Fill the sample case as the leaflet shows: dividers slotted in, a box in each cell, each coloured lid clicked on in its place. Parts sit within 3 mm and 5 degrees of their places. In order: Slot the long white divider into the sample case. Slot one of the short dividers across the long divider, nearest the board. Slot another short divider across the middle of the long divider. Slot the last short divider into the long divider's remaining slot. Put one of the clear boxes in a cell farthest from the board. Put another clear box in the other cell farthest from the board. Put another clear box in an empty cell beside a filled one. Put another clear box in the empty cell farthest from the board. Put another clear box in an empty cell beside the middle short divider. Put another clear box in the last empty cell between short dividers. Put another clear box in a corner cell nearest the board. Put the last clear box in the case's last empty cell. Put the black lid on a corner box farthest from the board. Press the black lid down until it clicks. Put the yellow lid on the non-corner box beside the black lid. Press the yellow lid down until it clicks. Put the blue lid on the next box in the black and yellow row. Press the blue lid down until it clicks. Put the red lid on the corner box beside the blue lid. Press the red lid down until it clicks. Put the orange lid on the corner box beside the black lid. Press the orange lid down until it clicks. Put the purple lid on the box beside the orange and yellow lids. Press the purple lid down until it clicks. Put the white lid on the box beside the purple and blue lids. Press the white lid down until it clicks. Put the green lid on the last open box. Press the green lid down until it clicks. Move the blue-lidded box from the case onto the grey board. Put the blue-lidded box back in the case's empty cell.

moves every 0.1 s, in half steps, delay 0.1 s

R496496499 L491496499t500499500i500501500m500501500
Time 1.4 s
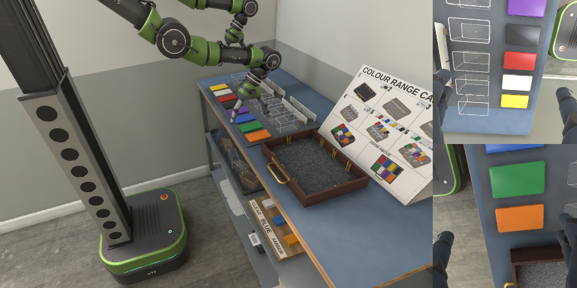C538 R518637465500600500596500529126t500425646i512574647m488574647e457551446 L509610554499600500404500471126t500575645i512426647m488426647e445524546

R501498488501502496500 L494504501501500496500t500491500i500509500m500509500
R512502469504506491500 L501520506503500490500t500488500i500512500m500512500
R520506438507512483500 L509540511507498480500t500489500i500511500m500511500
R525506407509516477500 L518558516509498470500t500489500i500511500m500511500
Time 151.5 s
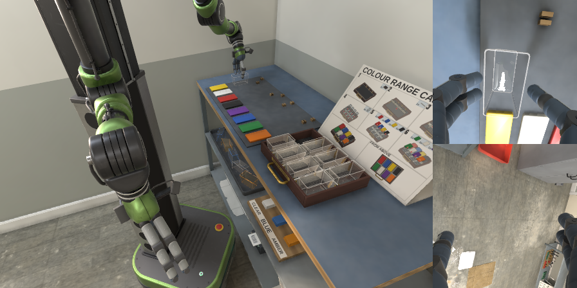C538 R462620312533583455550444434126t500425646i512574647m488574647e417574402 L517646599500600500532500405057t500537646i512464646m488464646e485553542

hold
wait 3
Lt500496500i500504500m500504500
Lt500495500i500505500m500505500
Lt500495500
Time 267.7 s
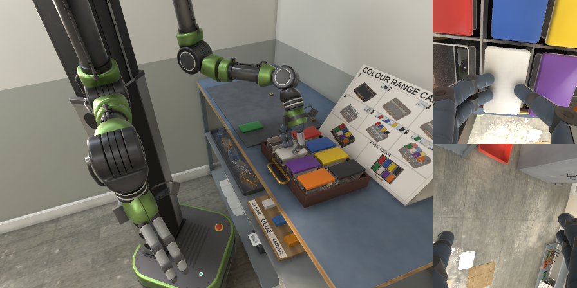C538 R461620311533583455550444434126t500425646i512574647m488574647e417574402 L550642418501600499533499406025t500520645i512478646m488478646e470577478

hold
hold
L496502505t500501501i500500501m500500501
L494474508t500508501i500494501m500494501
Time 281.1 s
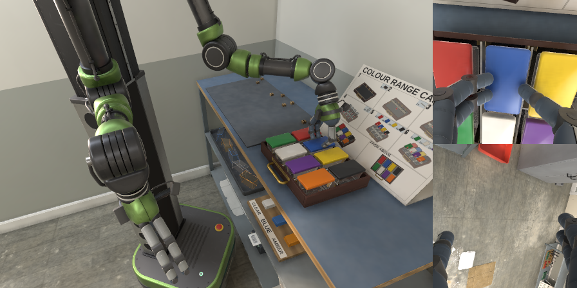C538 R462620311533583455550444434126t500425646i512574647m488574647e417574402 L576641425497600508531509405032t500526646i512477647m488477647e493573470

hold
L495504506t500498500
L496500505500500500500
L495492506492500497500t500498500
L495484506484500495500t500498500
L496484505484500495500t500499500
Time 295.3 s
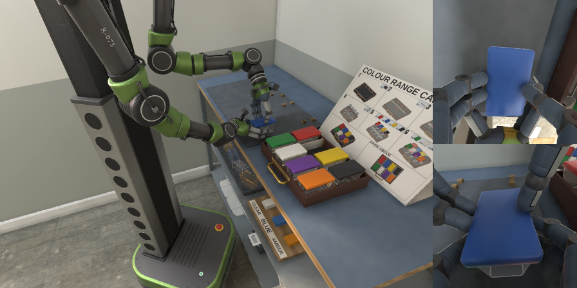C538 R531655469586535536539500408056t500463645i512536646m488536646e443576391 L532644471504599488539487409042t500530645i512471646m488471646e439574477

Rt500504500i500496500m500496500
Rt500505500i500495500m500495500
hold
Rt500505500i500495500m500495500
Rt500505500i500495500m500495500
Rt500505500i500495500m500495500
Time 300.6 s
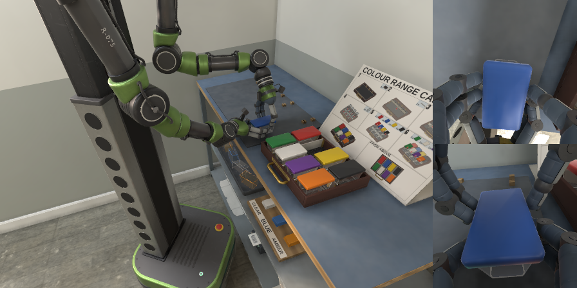C538 R531655469586536536539500408038t500471645i512528646m488525646e443576391 L536646472500600500540500409055t500536645i512465647m488465647e444576480

Lt500499500i500501500m500501500
Lt500491498i500506499m500506499
Lt500481496i500511498m500512498
Lt500476493i500517496m500517496
Lt500478494
Lt500478494i500518496m500519496
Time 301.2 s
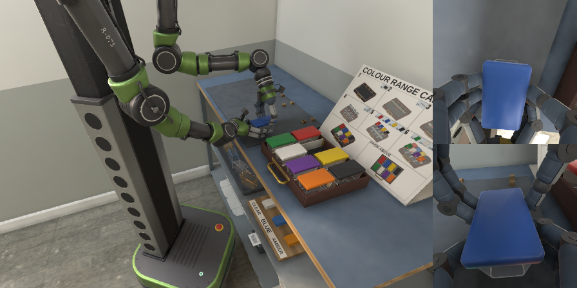C538 R531655469586535536539500408038t500471645i512527646m488525646e443576391 L536646472500600500540500409050t500534645i512467647m488466647e444576480

Li500519496
hold
L498496499
L498492499
L498490499
L498486499
L498484499
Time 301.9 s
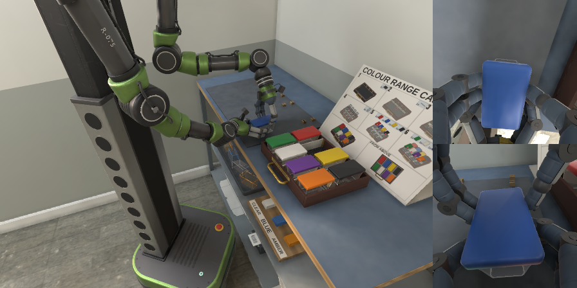C538 R531655469586535536539500408038t500471645i512527646m488525646e443576391 L536645472500600500540500409050t500533645i512467647m488467647e444576480

L498484499
L500486500
hold
hold
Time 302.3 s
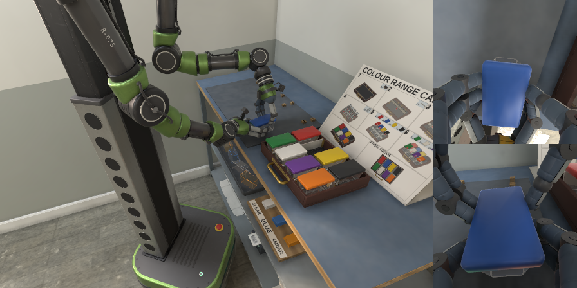C538 R531654470586535537539500408038t500471645i512527646m488525646e443576391 L536644472500600500540500409050t500533645i512467647m488466647e443576480

hold
L498496499
L498502499
L498506499
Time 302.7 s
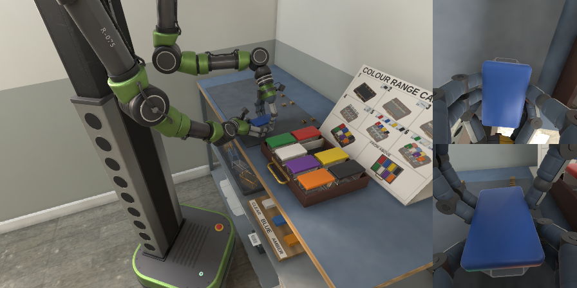C538 R532654470586535537539500408038t500471645i512527646m488525646e443576391 L536644472500600500540500409050t500533645i512467647m488466647e443576480

L498508499
hold
hold
hold
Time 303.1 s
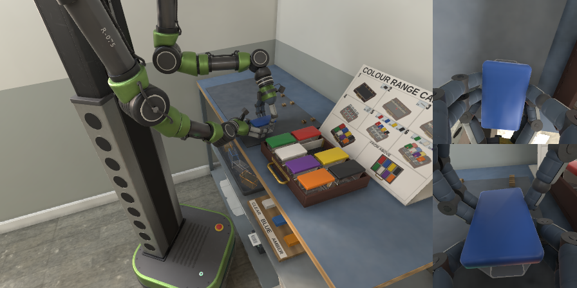C538 R531655469586535536539500408038t500471645i512527646m488525646e443576391 L536646472500600500540500408050t500533645i512467647m488466647e444576480

L497500500
hold
hold
Rt500507499i500493499m500493499 Lt500489498i500510498m500510498
Rt500501500i500500501m500500501 Lt500499500i500500501m500500501
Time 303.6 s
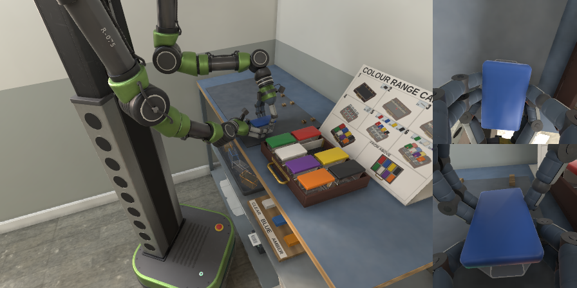C538 R531655469586536536539500408038t500471645i512527646m488525646e443576391 L536646472500600500540500409050t500533645i512467647m488467647e444576480

Rt500499500i500501500m500502500 Lt500501500i500498500m500498500
Rt500497500i500503500m500503500 Lt500502500i500497500m500497500
Rt500497499i500504499m500504499 Lt500503500i500497500m500497500
Rt500492500i500508500m500510500
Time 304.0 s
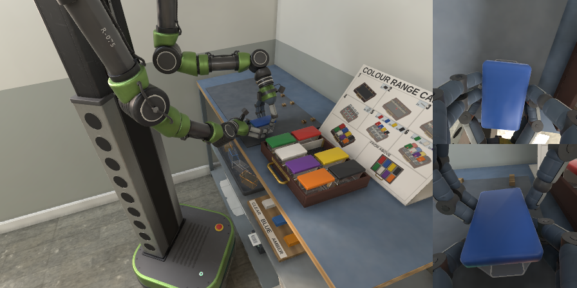C538 R531655469586536536539500408043t500468645i512530647m488528647e443576391 L536646472500600500540500409055t500536645i512464647m488464647e444576480

Rt500484500i500515500m500517500 Lt500502500i500498500m500498500
Rt500487500i500514500
Rt500491500m500511500
hold
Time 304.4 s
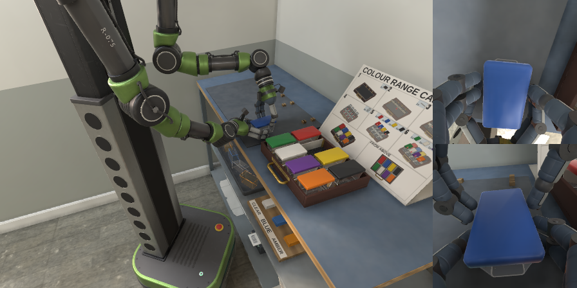C538 R531655469586536536539500408071t500455645i512543647m488543647e443576391 L536646472500600500540500409059t500538645i512462647m488462647e444576480

hold
Lt500501500m500500499
L498496499
R496498499 L498494499
R488496496 L495492496t500501501
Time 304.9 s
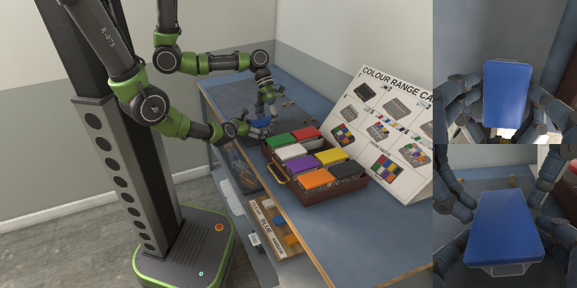C538 R531655469586536536539500408075t500453645i512546646m488546647e443576391 L536646472500600500540500409060t500539645i512462647m488462647e444576480

R479492492 L491494496
R468486487 L486496495
R454480482 L483496493
R442474475 L483496493
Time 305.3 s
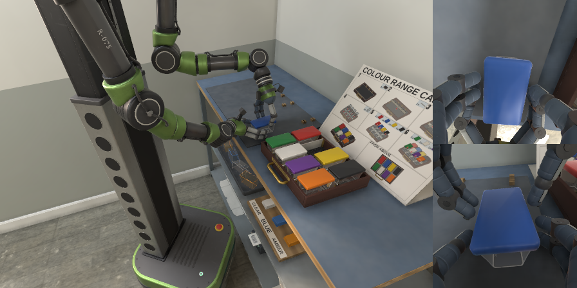C538 R528654468586536536539500408075t500453645i512546646m488546647e440577388 L535645471500600500540500409061t500540646i512462647m488462646e443576480

R432472471 L483496493
R442474475 L486498495
R463484483
hold
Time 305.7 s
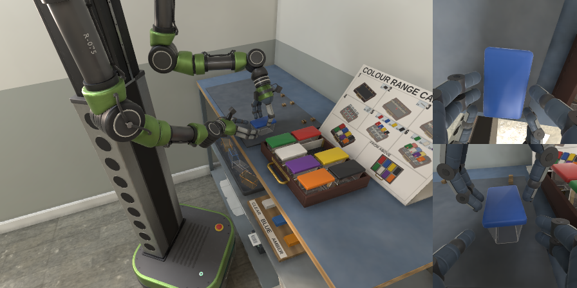C538 R518649464586536536539500408075t500453645i512546646m488546647e429578379 L532644470500600500540500409061t500540646i512462647m488462646e440575480

L497500500
R499498502
hold
Rt500496500i500504500m500504500 Lt500496499i500505499m500504500
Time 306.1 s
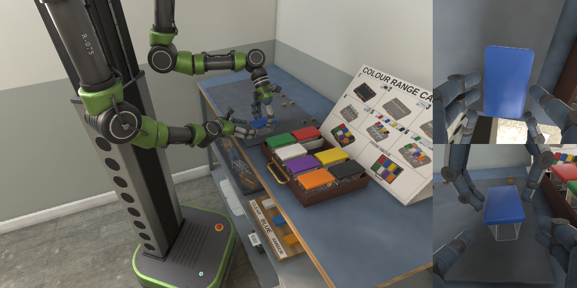C538 R517649463586536536539500408075t500453645i512546646m488546647e427578377 L532645470500600500540500409061t500540646i512462647m488462646e440575480

Rt500488500i500512500m500512500 Lt500495499m500505500
Rt500480500i500520500m500520500 Lt500495500i500505500
Rt500475500i500525500m500521500 Lt500495500i500505500m500505500
Rt500482500m500514500 Lt500500501i500501500m500501500
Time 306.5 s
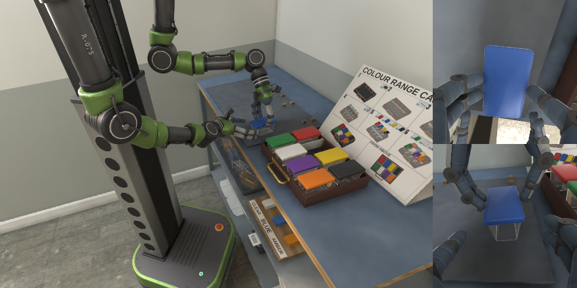C538 R517649463586535536539500408104t500439646i512560647m488560647e427578377 L532645470500600500540500409054t500536645i512466647m488465646e440575480

Rm500510500 Lt500495499i500503499m500503499
Ri500502500m500505500 Lt500490498i500507499m500507499
Lt500487497i500509499m500509499
R497498498 Lm500509499
R490490493 L499496502497500498500t500488498i500510499m500510499
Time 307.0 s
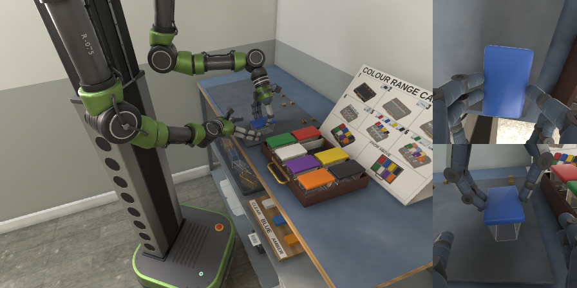C538 R517649463586535536539500408126t500425645i512574647m488574647e427578377 L532645470500600500540500409051t500534645i512467647m488466646e440575480

R479480485 L498494503491500496500i500510498
R465466470 L496492505485500494500
R456456451 L494488505483500493500
R457448430495500504500 L494482505485500494500t500489498i500509499m500509498
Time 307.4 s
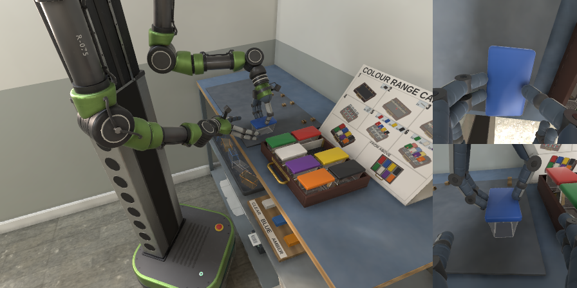C538 R513645460586536536539500408126t500425645i512574647m488574647e424578373 L532644471503600494540493409042t500530644i512471646m488470646e439575479

R467446409490502507500 L496472502489500495500
R482450396483502513500 L505460494
R493456387479504515500 L513450485498502499500
R503464379476504517500 L524438473
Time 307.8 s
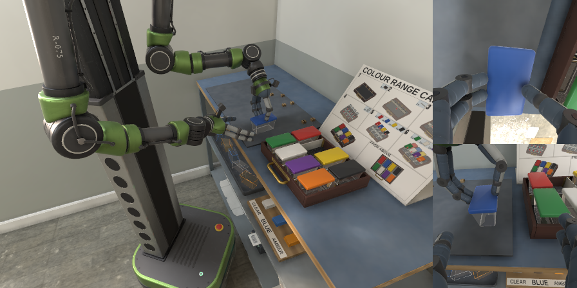C538 R508637445584542534539497408126t500425645i512574647m488574647e410575362 L532639470505599488540487409042t500530645i512471646m488471646e438574477

R506472379476506517500 L534432463500504500500
R508478393478506514500 L545438451
R505484415482504512500 L558450441500504500500
R504492446 L568468430497504500500
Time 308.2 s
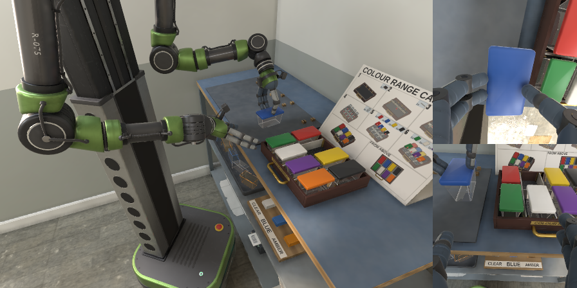C538 R509632426581553526538488408126t500425645i512574647m488574647e397572363 L538628464505599488538487409042t500530645i512471646m488471646e442575480

L575482423498506499500
L577494420
L579496419500504500500
R500498500 L579498419500504500500
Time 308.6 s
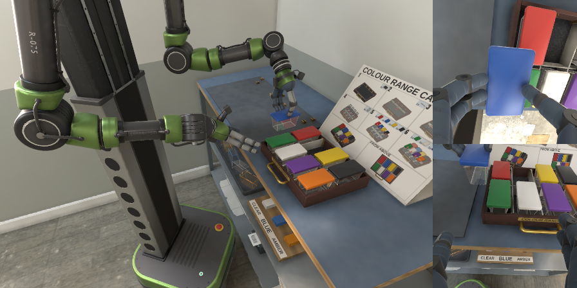C538 R510632421579556524538486408126t500425645i512574647m488574647e394571366 L551626451505599488536487407042t500530645i512471646m488471646e454577483

L579496419498506499500
L576498419
L575498421498504499500
L569508429498504499500
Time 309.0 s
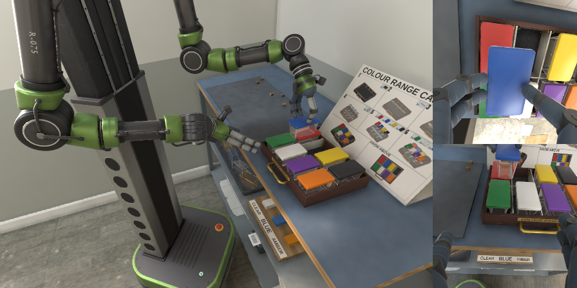C538 R510631421580556524537486408126t500425645i512574647m488574647e394571366 L565626438504599488533487407042t500530645i512471646m488471646e470578480

L559520439498504499500
L538532461
L518538478
L505528494
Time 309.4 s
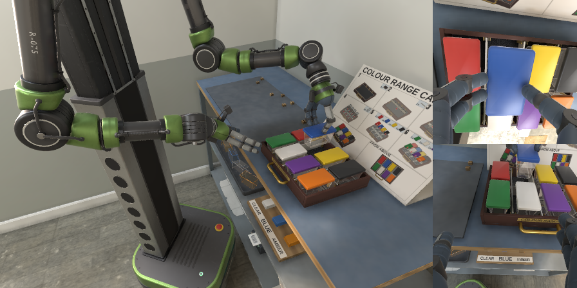C538 R510631421580556524537486408126t500425645i512574647m488574647e394571366 L574630428504599488531487406042t500530645i512471646m488471646e483576476

hold
hold
hold
L497500500
hold
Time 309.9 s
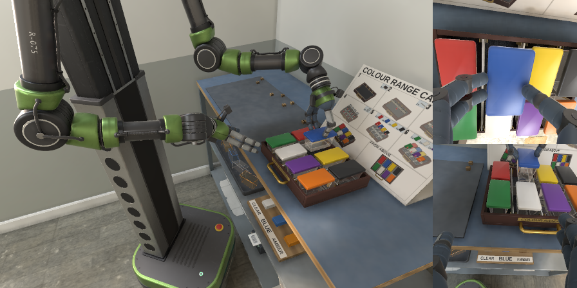C538 R510631421580556524537486408126t500425645i512574647m488574647e394571366 L575632428504599487531487406042t500530645i512471646m488471646e484576476

hold
hold
L499514502
L499530502
L499542502502498501500
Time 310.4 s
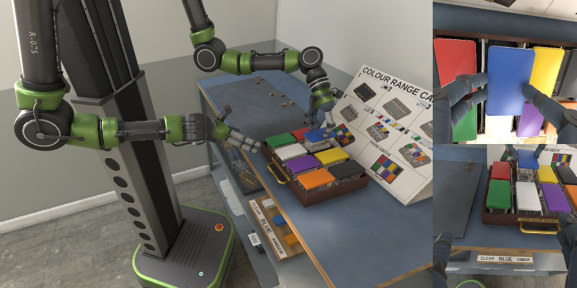C538 R510631421580556524537486408126t500425645i512574647m488574647e394571366 L574634428504599487531487406042t500530645i512471646m488471646e484576476

L499546502
L499540502
L499530502
L497518500
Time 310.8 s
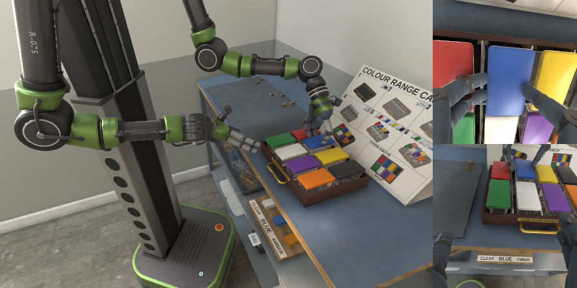C538 R510631421580556524537486408126t500425645i512574647m488574647e394571366 L575641428504599488532488406042t500530645i512471646m488471646e485575476

hold
hold
hold
L497498500t500491498i500507498m500506499
L498494499t500497500i500502500m500502500
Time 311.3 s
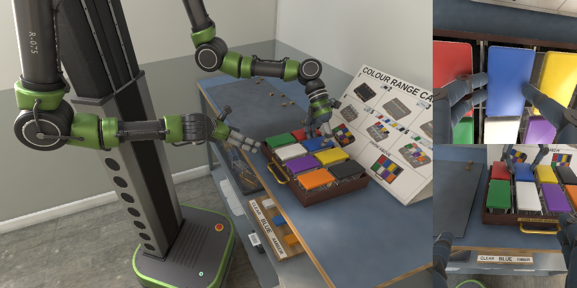C538 R510631421580556524537486408126t500425645i512574647m488574647e394571366 L575643428504599488532487406042t500530645i512471646m488471646e485575475

L498480499t500501500i500499500m500499500
L498468499t500502500i500498500m500498500
L500470500t500504500i500496500m500496500
Li500495500
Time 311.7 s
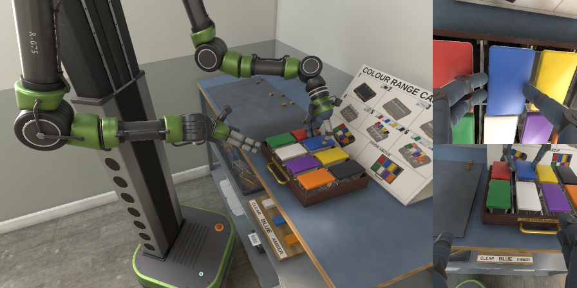C538 R510631421580556524537486408126t500425645i512574647m488574647e394571366 L575640428504599488532487406045t500531645i512470646m488470646e485575476

Lt500503500m500497500
Lm500498500
hold
L497498500t500501500
L497498500502502501500t500492500i500508500m500508500
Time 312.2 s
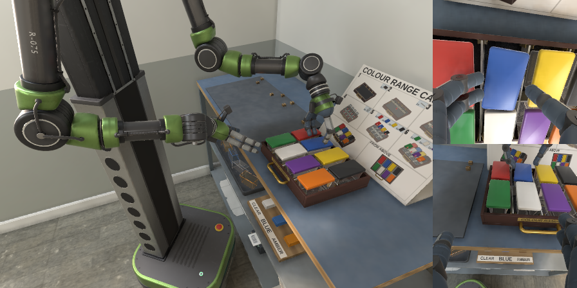C538 R510631421580556524537486408126t500425645i512574647m488574647e394571366 L575638428504599488532487406052t500535645i512466646m488466646e485575476

L497500498506506502500t500499500i500501500m500501500
L498502496510508503500t500499500
L496504495513510502500t500496500i500505500m500504500
L496504495515510503500t500496500i500505500m500504500
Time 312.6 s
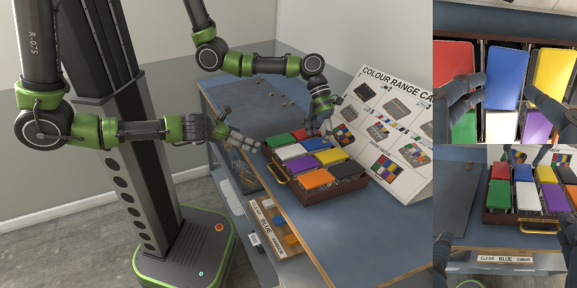C538 R510631421580556524537486408126t500425645i512574647m488574647e394571366 L574639427502600492529491405047t500532645i512468646m488469646e486575475

L495504496515512503500t500496500
L497506498512510504500t500496500i500505500m500504500
L498508499t500496500i500504500m500504500
L497512500t500499500i500501500m500500501
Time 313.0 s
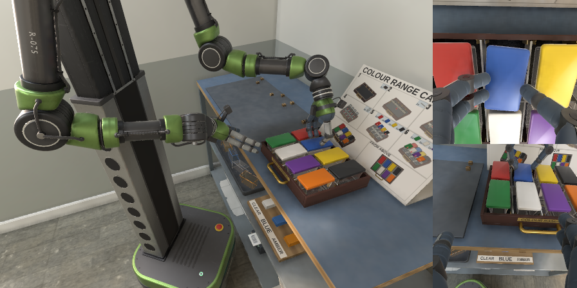C538 R510631421580556524537486408126t500425645i512574647m488574647e394571366 L574640427500600499523499403036t500527645i512474646m488474646e489574473

L497514500t500499500i500501500m500500501
L497512500m500501500
Lm500501500
hold
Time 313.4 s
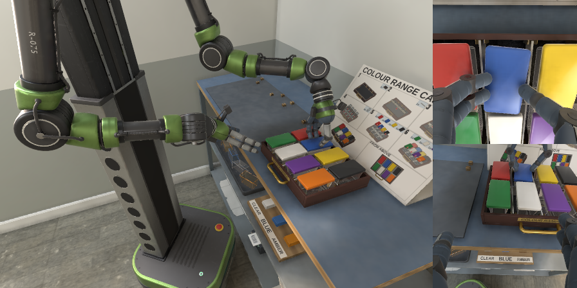C538 R510631421580556524537486408126t500425645i512574647m488574647e394571366 L574641427500600500523500403034t500526645i512476646m488474647e490574473

hold
L500508500500498500500
L503508500498492499500
L503508500498486499500
L506506499498484499500
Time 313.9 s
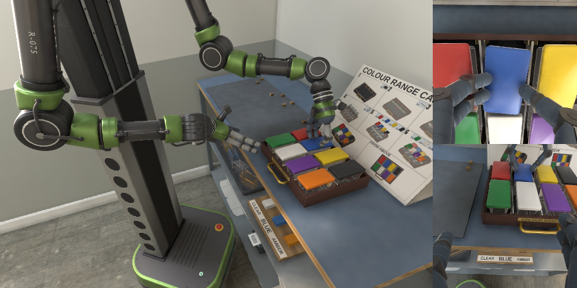C538 R510631421580556524537486408126t500425645i512574647m488574647e394571366 L574641427500600501524501403034t500526645i512476646m488474646e490574472

L504506498498486499500
hold
hold
hold
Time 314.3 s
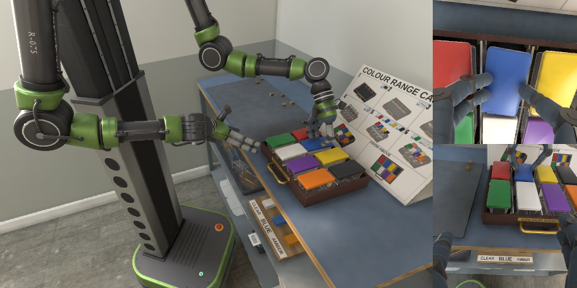C538 R510631421580556524537486408126t500425645i512574647m488574647e394571366 L575641426500600500532500405034t500526645i512476646m488473646e490574472

hold
L500502500
L500496500
L499486502
L497480500
L497482500500500500500
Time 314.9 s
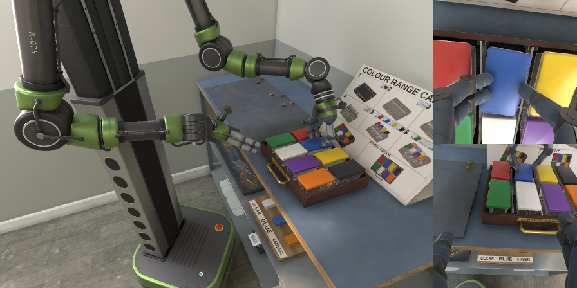C538 R510631421580556524537486408126t500425645i512574647m488574647e394571366 L575641426500600500532500405033t500526645i512476646m488475647e489574472

hold
L497496500m500501500
hold
hold
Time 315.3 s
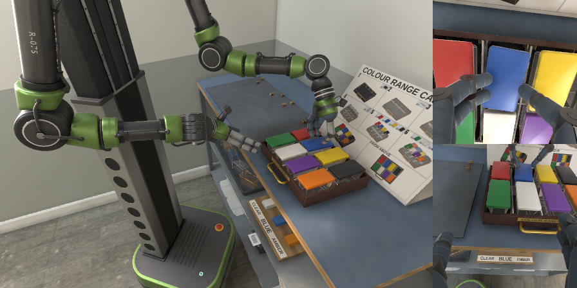C538 R510631421580556524537486408126t500425645i512574647m488574647e394571366 L575639426500600500532500405033t500526645i512476646m488475647e489574473

L496508499500510500500
L492516501500518500500t500499500i500501500
L492518501500518500500
L494514501
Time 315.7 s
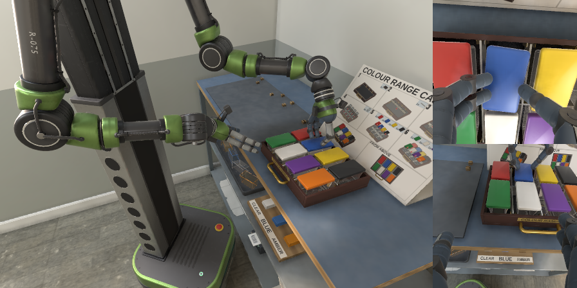C538 R510631421580556524537486408126t500425645i512574647m488574647e394571366 L575641426500600500527500404032t500525645i512476646m488476647e489574472

L497508500t500501500
Lt500499500m500501500
L499506502500496500500
L500506503500490500500
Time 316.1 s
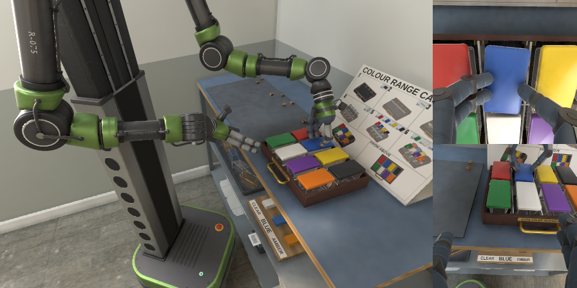C538 R510631421580556524537486408126t500425645i512574647m488574647e394571366 L574641426500600500524500403031t500525645i512477646m488476646e490574472

L502506504500486500500
L503506502500484500500
L503506502500484500500
L503506502500486500500
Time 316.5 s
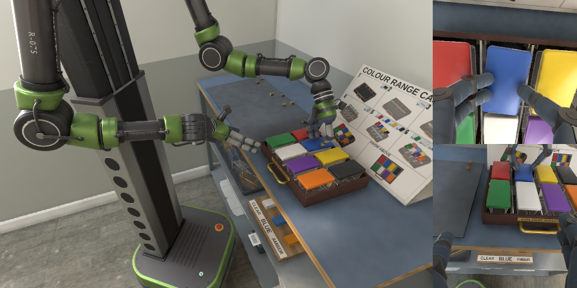C538 R510631421580556524537486408126t500425645i512574647m488574647e394571366 L575641426500600500531500405030t500524645i512477646m488476646e490574472

L502506504500490500500
hold
hold
hold
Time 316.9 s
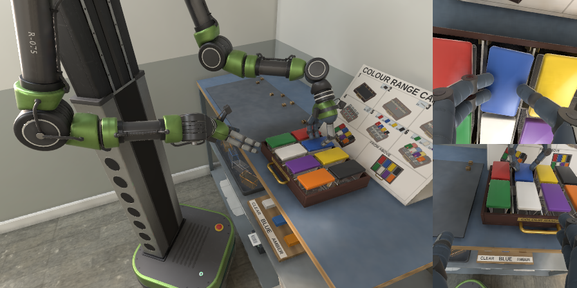C538 R510631421580556524537486408126t500425645i512574647m488574647e394571366 L575641427500600500536500407030t500523645i512478646m488476646e489574472

L499498502t500501500
L499492502t500504500i500496500m500498500
L497492500500506500500t500510501i500490501m500492501
L496492499498512499500t500513500i500487500m500488500
L493494500498518499500i500489500m500489500
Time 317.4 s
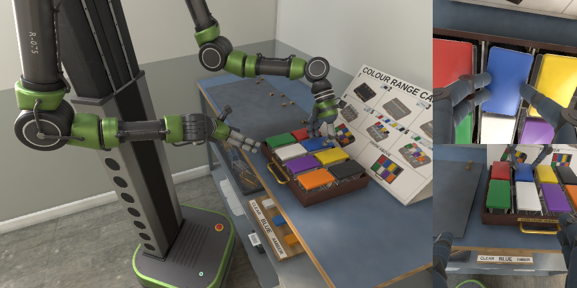C538 R510631421580556524537486408126t500425645i512574647m488574647e394571366 L576641427499600500534500406040t500529645i512472647m488472647e489574473

L492496501500518500500t500506500
L494496501500514500500
L497498500
hold
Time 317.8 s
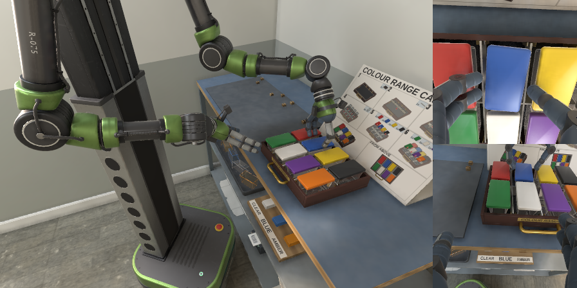C538 R510631421580556524537486408126t500425645i512574647m488574647e394571366 L575640426500600500525500403057t500537645i512464647m488464647e490574473

hold
hold
L497504500
L497510500
L497516500
